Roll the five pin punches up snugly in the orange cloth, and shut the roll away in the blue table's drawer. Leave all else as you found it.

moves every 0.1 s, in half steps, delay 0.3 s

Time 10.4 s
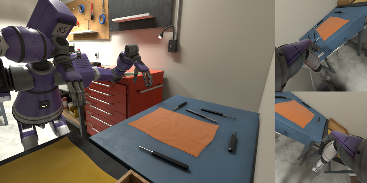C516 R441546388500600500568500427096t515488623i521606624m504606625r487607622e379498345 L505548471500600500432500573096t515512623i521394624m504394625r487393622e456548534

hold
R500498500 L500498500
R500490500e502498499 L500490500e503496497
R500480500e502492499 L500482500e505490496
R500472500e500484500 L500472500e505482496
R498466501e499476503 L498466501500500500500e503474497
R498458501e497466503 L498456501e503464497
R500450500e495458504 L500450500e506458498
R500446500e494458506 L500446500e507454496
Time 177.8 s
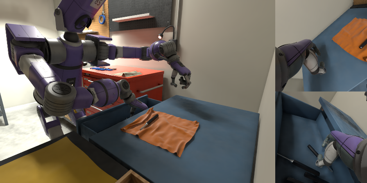C516 R504593436499600500598501519019t517523607i517570608m506543574r490540566e434540371 L553545432500600500433500574015t517475606i517432608m507456575r490460566e513506521

R500520502500522500500
R502522502500526500500
R502524502500528500500
R502524502500526500500
R502522502498518500500
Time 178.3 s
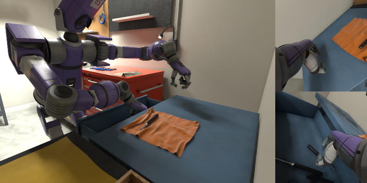C516 R504596436500600500600500508019t517523607i517570608m506543574r490540566e434543374 L553545432500600500433500574015t517475606i517432608m507456575r490460566e513506521

R500526500498510500500
R500524500
R500524500
R500514500
Re502498498
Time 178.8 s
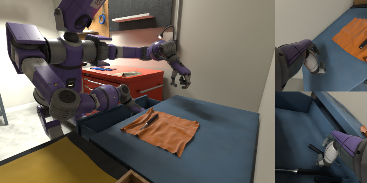C516 R505602437499600500600501491019t517523607i517570608m506543574r490540566e433548379 L553545432500600500433500574015t517475606i517432608m507456575r490460566e513506521

hold
hold
Rt501503500i500498501
Rt501505500i500495501
hold
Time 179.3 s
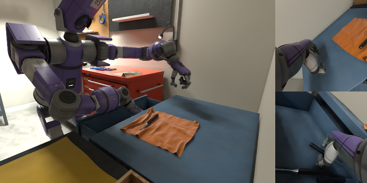C516 R505604437500600500600500491019t517523607i517571607m506543574r490540566e433549380 L553545432500600500433500574015t517475606i517432608m507456575r490460566e513506521

Ri500495500
Ri501495500
Rt500501500i501495500
Ri501495500
Rt499498500i500495501
Rt500497500i500495501
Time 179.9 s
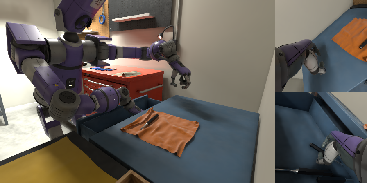C516 R505604437500600500600500491011t517528607i518564608m506543574r490540566e433549380 L553545432500600500433500574015t517475606i517432608m507456575r490460566e513506521

Ri500495500
Rt500499500i501495500
Ri501495500
Ri501495500
Rt500504499i500498499m500500499r500500499
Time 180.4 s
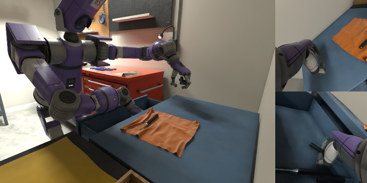C516 R505604437500600500600500491009t517526607i518557608m506543574r490540566e433549380 L553545432500600500433500574015t517475606i517432608m507456575r490460566e513506521

Rt501508497i501496496m500500497r500500497
Rt501511496i501494495
Rt500508497m500500497r500500497
Rt500507497i501490495m500500497r500500497
Rm500500497
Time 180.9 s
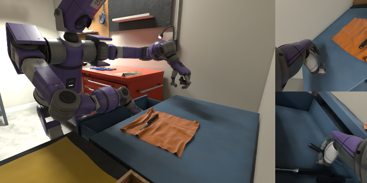C516 R505604437500600500600500491005t517529606i519553607m506543573r490541565e433549380 L553545432500600500433500574015t517475606i517432608m507456575r490460566e513506521

Rm500500497r500500497
hold
Rm500500497r500501497
hold
Rm500500497r500501498
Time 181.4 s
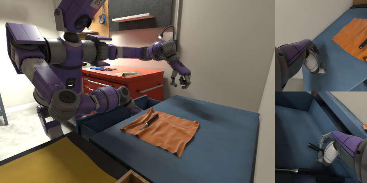C516 R505604436500600500600500491002t519532607i526554608m506543568r490541561e433549380 L553545432500600500433500574015t517475606i517432608m507456575r490460566e513506521

R498496502
R498486502500500500500t500506495m500501498r500501498
R493470508500504500500
R488458511500508500500t500505496i494489492m500501499r500501499
R483446514500514500500e511488502
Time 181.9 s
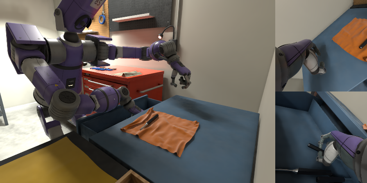C516 R505604436500600500600500490002t519532607i526554609m506543564r490542557e433549380 L553545432500600500433500574015t517475606i517432608m507456575r490460566e513506521

R479436509500518502500e515484501
R478416493501526504500e516478497
R478402472501532506500e517472492
R480390457502536508500e518466490
R484390444503538512500e522448479
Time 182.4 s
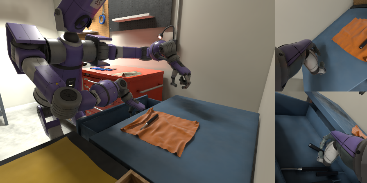C516 R501592439499600500598501481002t518533607i522555609m506545563r490543556e435547380 L553545432500600500433500574015t517475606i517432608m507456575r490460566e513506521

R498398427505536513500t503505496i499489493e523412456
R515412411505530515500e515384437
R532430395508524519500e502374432
R547450387512518520500t500505495i502490494e490394445
R563478392514514517500e492440471
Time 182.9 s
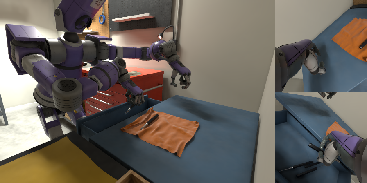C516 R497567428493600504588508453002t518533607i521555609m506545563r490543556e440535374 L553545432500600500433500574015t517475606i517432608m507456575r490460566e513507521

R575502402512510516500e504476499
R572524419511506514500e516496517
R564532435509502512500
R543536460506502507500
R521534483
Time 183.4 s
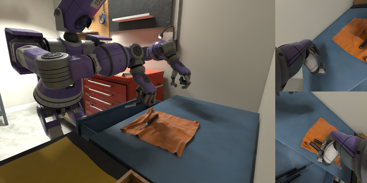C516 R509557401478596516577527442002t520533607i519554609m506545563r490543556e439514364 L553545432500600500433500574015t517475606i517432608m507456575r490460566e513506521

R507522494
hold
hold
R504504499500492500500
R508508498500484500500t498505496
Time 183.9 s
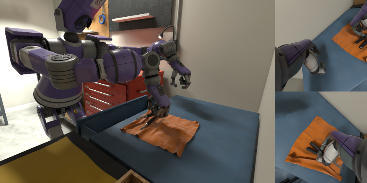C516 R519564392473594521574534442002t520533607i519554609m506545563r490543556e443516369 L553545432500600500433500574015t517475606i517432608m507456575r490460566e513506521

R510510498500478500500
R510510498500476500500
R510510498500478500500
R508512498500482500500
R505516497500490500500
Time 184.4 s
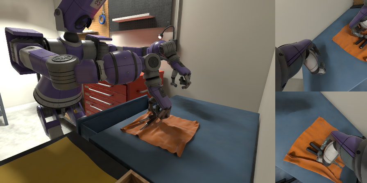C516 R520566391471594518579534449002t520533607i519554609m506545563r490543556e443516369 L553545432500600500433500574015t517475606i517432608m507456575r490460566e513506521

R502518498500496500500
R500512500t499509494i503487493
hold
hold
hold
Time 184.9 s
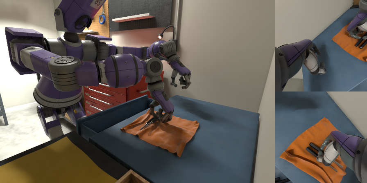C516 R522570391469594514585535460002t520533608i519554609m506545563r490543556e444518371 L553545432500600500433500574015t517475606i517432608m507456575r490460566e513506521

Rt499509496i502489493m500500501r500500501
Rt499504496i501497496m500500502r500499504
Rt498498499i499507498m500499509r500500506
R500498500t499495499i498511499m500500508r500498508
Rt499494500i498511499m500500506r500498507
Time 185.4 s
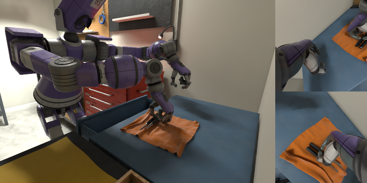C516 R522570391469594514585534460002t519533608i519554609m506545563r490543556e443518371 L553545432500600500433500574015t517475606i517432608m507456575r490460566e513506521

Ri498509500
Rt500499500i498507500m500499503
Rm500500502
R500498500m500500502
R500492500i499501501
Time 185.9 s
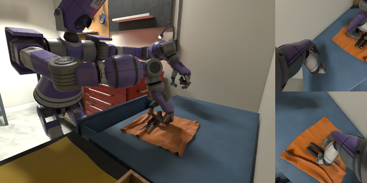C516 R521570391469594514585534460013t517527607i518566607m506544572r490540566e443518371 L553545432500600500433500574015t517475606i517432608m507456575r490460566e513506521

R500484500i499500501
R498476502i500497500
R497468503
R495460505i501497500
R495464505i500498500
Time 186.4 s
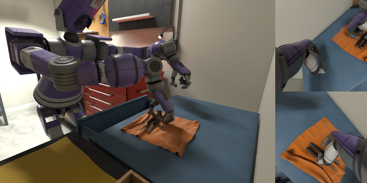C516 R521568391469594514585534460015t518527607i517570608m506544574r490540566e444517370 L553545432500600500433500574015t517475606i517432608m507456575r490460566e513506521

R497478503
hold
hold
hold
R483498514499492496500t499495500i499505500e488498482
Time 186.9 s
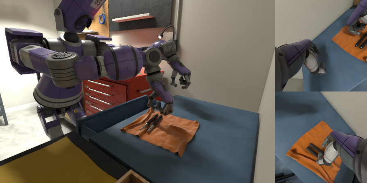C516 R520560392469594514585534460013t518528607i517566608m506544574r490540566e443514369 L553545432500600500433500574015t517475606i517432608m507456575r490460566e513506521

R463498528496486493500t498489502i499511500e474502467
R437496548495476487500t497485506i498515506
R417496563494470483500t497484512i498517514
R400494575496462480500t499485515i499517516
R396496578496460480500t502487511i500510510e450516458
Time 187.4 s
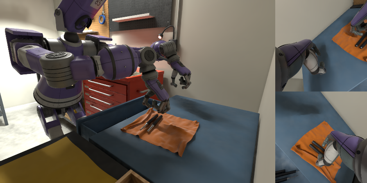C516 R516560395472595511589530465024t516520608i516574608m506544574r490540566e441514366 L553545432500600500433500574015t517475606i517432608m507456575r490460566e513507521

R400506577498456482500t503491505i501506503e459518470
R411520572501450487500t501495501e465522479
R431538560502448498500i500502500
R453548547501448504500t499499500
R464558541499446506500t499499500
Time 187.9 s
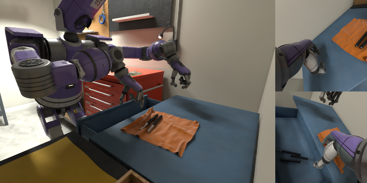C516 R491560414488599500599512498055t517499624i515595625m506544574r490540566e429518355 L553545432500600500433500574015t517475606i517432608m507456575r490460566e513506521

R471558535499448506500
R470560533497452507500
R470562533497458507500
R475562526499472504500
R480564521500486502500e496528509
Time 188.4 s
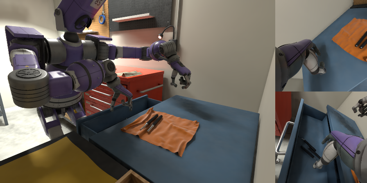C516 R480573425487599493589515543058t515497624i515596625m506544574r490540566e425525354 L553545432500600500433500574015t517475606i517432608m507456575r490460566e513506521

R486554513e493526508
R490540508
R493522506
hold
R500500500
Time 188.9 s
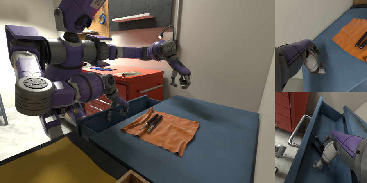C516 R475588431486598489580518557058t515497624i515596625m506544574r490540566e424532357 L553545432500600500433500574015t517475606i517432608m507456575r490460566e513507521

hold
R500502500
R498514500
R497528503
R498532500
R500528502
R507520503
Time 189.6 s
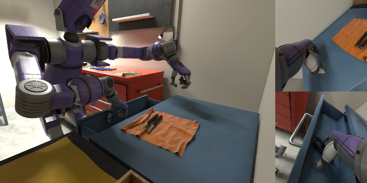C516 R474591431486598490580518557058t515497624i515596625m506544574r490540566e423535357 L553545432500600500433500574015t517475606i517432608m507456575r490460566e513506521

R513512503500504500500
R523506501500508500500
R531502501500510500500
R535500503500512500500
R535500501500512500500
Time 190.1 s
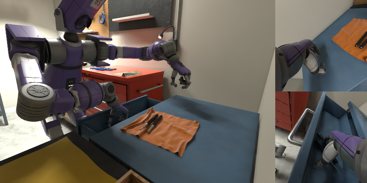C516 R475597432486598490581518557058t515497624i515596625m506544574r490540566e423538359 L553545432500600500433500574015t517475606i517432608m507456575r490460566e513506521

R533500501500512500500
R527500500500510500500
R516500501
hold
hold
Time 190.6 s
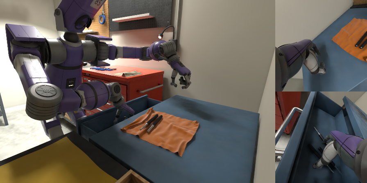C516 R483597432484598491586518548058t515497624i515596626m506544574r490540566e427539363 L553545432500600500433500574015t517475606i517432608m507456575r490460566e513506521

hold
R498488498t500506500i500495500
R498476500500502498500t500509497i500489492
R507478503501510496500t500512490i500489489
R518486506503516493500t501513483i501490483e505500505
R533494511506526489500i501490489e507510515
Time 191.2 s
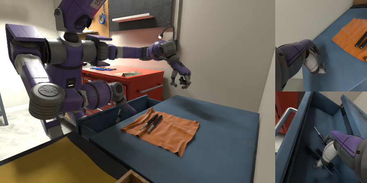C516 R485597432484598492587518546056t515499624i515595626m506544574r490540566e428539364 L553545432500600500433500574015t517475606i517432608m507456575r490460566e513506521

R544496515505534485500t501510491i502489494
R545498519505536485500t499502499i499500500
R540498516503532485500t500505498i500497498m500500499r500500498
R531500512503524487500t500504499i500497499m500499500r501500500
R520500508502516491500m500499500r500500501
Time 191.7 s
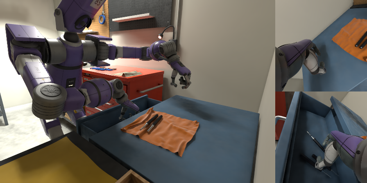C516 R491593434491600497595510530028t516517607i516574608m506544574r490540566e429540366 L553545432500600500433500574015t517475606i517432608m507456575r490460566e513506521

Rm500500501r500500501
R502500502500502498500t500498500
Rt501503499i501495499m500500498r500500498
Rt500499500i500499500m500500499r500500499
R500502500500502500500t500504499i500497499m500500499r500500499
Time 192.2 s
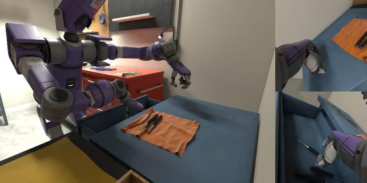C516 R499593437499600500599501512019t516523606i517571607m506543574r490540566e431545372 L553545432500600500433500574015t517475606i517432608m507456575r490460566e513506521

R503520497500508500500t500500501i500502501m500500501r500500501
R505538497500514500500
R505544497500514500500
R503538497498510500500e497514513
R502532498e497508507
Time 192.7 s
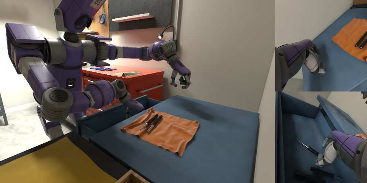C516 R499594437500600500600500509016t517524606i517568607m506543573r490540565e430546373 L553545432500600500433500574015t517475606i517432608m507456575r490460566e513506521

R502526500e497508505
R500516500e497506503
hold
hold
hold
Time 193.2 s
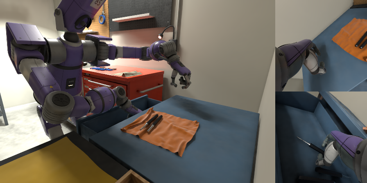C516 R500604436499600499600501502018t517524607i517570608m506543574r490540566e429550376 L553545432500600500433500574015t517475606i517432608m507456575r490460566e513506521

Rt500505500i500495500
hold
Ri500495500
Rt501502500i501495500
Ri501495500
Rt500502500i500495500
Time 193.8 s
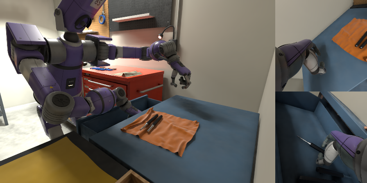C516 R500604436499600500600501502012t517528607i517566608m506543574r490540566e429550376 L553545432500600500433500574015t517475606i517432608m507456575r490460566e513506521

Rt500503500i500495500
Rt500504500i501495500
Rt500504500i501495500
Rt500500499i500499499
R500502500t500504497i500496497m500500498r500500498
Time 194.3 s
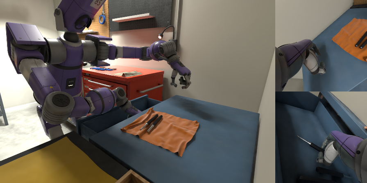C516 R500604436499600499600501502005t518531607i518559608m506543574r490540566e429550376 L553545432500600500433500574015t517475606i517432608m507456575r490460566e513506521

Rt501508495i501493495m500500497r500500497
Rt501509496i502492496m500500497
Rt501508497i502491496m500500497r500500497
Rt501508497m500500497r500500497
Rm500500497
Ri501491495m500500497r500500497
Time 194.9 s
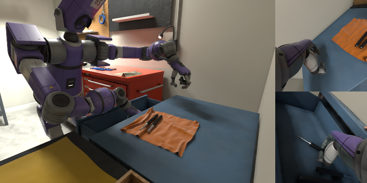C516 R500604436499600499600501502002t518534606i519557607m506543571r490540563e429550376 L553545432500600500433500574015t517475606i517432608m507456575r490460566e513506521

hold
Rt501508496m500500497r500501497
R500498500
R500490500
R497478503500502500500t501507497i501492496m500501498r500501499
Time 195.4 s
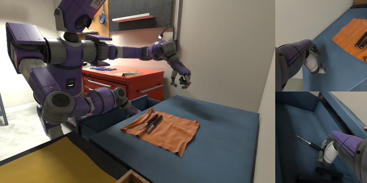C516 R500604436499600500600501502002t518534606i519557608m506543567r490540559e429550376 L553545432500600500433500574015t517475606i517432608m507456575r490460566e513506521

R490466508500508500500
R485454514500514500500t500508496i501491495m500501499r500501499
R483444514500518500500t500509496i501489495r500501499
R484430501500524502500e517484504
R488418484501530504500e522476499
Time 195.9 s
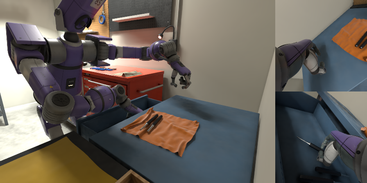C516 R499600437499600500600501500001t518534606i519556608m506544563r490542557e429550376 L553545432500600500433500574015t517475606i517432608m507456575r490460566e513506521

R490402465501538506500e524470497
R494396454502542508500e528464496
R501392440502544510500e535430480
R513400428503540514500e534396458
R526416412505532515500i502490492m500501499e520376442
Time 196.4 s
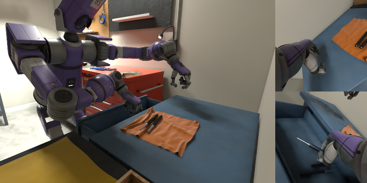C516 R495582435497600501597503477002t518534607i518556609m506545563r490543556e433546376 L553545432500600500433500574015t517475606i517432608m507456575r490460566e513507521

R538432400508526517500e503376438
R545454394510518518500e492412455
R554474390510512516500e485448467
R558496391511504514500
R563514392509500512500
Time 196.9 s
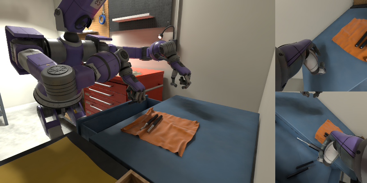C516 R499559416487599507584515448002t518534607i518556609m506545562r490543556e439521366 L553545432500600500433500574015t517475606i517432608m507456575r490460566e513506521

R558526401509496512500
R550530420506494509500
R536530441503496505500 L500500500
R520532469
R508526488500498500500
